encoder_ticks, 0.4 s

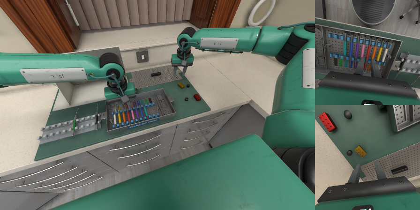R joints 109 52 -113 97 -86 77 -121, 635 -331 92, 12 -3 -99, 27 96 0, 42. L joints 105 21 -102 111 -80 79 -93, 481 12 89, 0 0 -100, 0 100 0, 20. Torso joints 616. Base. Camera 129 -25 501, 60 -20 -77, -31 -95 0
3291,2637,763,3151,1075,2927,667,42,3238,2289,884,3311,1138,2941,993,20,616,0,0,2048

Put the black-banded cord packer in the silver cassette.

3290,2638,763,3151,1075,2927,666,42,3245,2442,865,3371,1123,2957,901,20,616,0,0,2048
